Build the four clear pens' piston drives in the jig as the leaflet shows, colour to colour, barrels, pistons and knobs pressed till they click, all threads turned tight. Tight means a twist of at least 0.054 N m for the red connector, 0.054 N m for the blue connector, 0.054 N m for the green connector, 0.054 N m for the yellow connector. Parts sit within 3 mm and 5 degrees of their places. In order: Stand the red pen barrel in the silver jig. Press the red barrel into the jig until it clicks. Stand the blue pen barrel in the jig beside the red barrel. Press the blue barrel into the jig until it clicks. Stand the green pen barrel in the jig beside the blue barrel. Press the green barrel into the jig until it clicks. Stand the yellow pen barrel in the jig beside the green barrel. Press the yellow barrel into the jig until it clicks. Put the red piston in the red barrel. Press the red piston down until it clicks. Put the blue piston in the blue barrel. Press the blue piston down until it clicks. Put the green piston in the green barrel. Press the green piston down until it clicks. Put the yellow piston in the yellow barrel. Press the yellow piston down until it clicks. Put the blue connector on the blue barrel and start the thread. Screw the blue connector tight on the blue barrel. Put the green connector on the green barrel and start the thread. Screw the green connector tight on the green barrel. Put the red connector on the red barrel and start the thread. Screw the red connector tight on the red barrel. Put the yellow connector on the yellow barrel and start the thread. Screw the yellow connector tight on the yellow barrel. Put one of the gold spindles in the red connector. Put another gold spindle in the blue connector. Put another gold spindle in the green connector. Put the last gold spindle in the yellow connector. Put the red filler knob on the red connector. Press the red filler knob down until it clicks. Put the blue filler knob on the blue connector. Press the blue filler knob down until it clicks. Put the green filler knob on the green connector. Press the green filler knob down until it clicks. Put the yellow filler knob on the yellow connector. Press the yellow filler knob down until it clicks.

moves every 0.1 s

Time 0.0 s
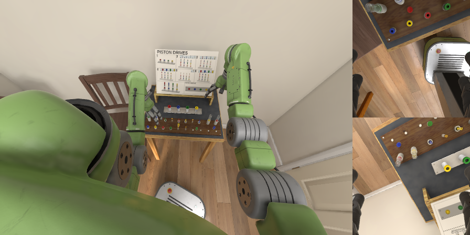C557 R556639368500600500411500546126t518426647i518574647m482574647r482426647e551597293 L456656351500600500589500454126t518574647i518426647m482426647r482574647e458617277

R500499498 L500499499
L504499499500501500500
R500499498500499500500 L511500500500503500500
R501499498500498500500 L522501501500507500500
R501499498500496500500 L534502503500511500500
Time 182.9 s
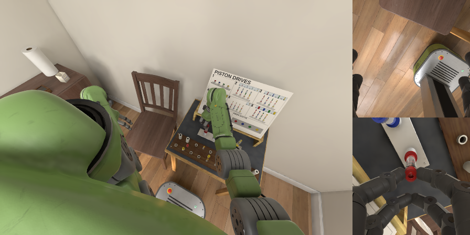C557 R544681353500600500421500438009t519487646i518513646m482505645r482495645e546621276 L412665338500600500600500505126t518574647i518426647m482426647r482574647e451621274

R509499501500557500500
R509500499500556500500
R509500498500556500500
R508500496500557500500
R508500494500557500500
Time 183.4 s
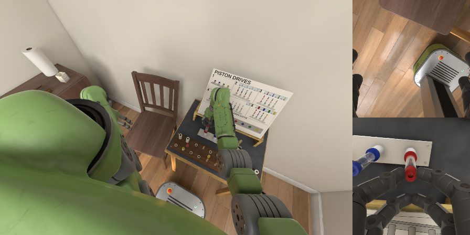C557 R549681353500600500411500547009t519487646i518512646m482505645r482495645e548623276 L412665338500600500600500505126t518574647i518426647m482426647r482574647e451621274

R507500493500557500500
R506500492500556500500
R504500491500556499500
R502500490500557500500
R500500490500557500500
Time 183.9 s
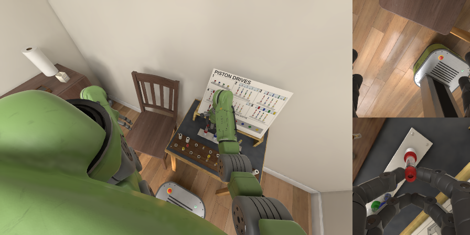C557 R551681349500600500496500600009t519487646i518512646m482505645r482495645e548627272 L412665338500600500600500505126t518574647i518426647m482426647r482574647e451621274

R499500490500554500500
R498500492500545500500
R498499494500533500500t500511495i500483492m500485492r500515492
R499498496500518500500t500504499i500494498m500495498r500505498
R500498498t500499500i500501500m500501500r500499500
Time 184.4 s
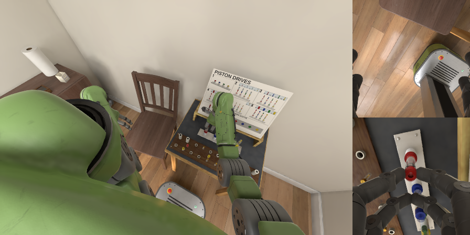C557 R550681346500600500562500579010t519487646i518513646m482506645r482495645e548630270 L412665338500600500600500505126t518574647i518426647m482426647r482574647e451621274

Rt500499500i500501500m500501500r500499500
Rt500498500i500502500m500502500r500498500
Rt500498500i500502500m500502500r500498500
Rt500495500i500505500m500507500r500493500
Rm500510500r500490500
Rt500498500i500503500m500509501
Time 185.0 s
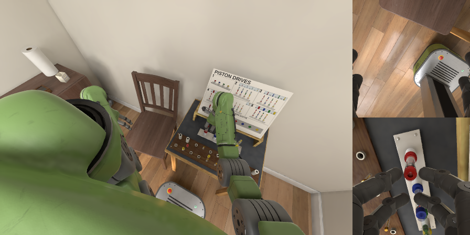C557 R550681346500600500562500578019t519482647i518517646m482511646r482489646e548630270 L412665338500600500600500505126t518574647i518426647m482426647r482574647e451621274

R501499499500497500500m500506501r500494501
R502499501500482500500r500497501
R502499504500465500500m500502500
R502499506500451500500r500499500
R501499507500444500500
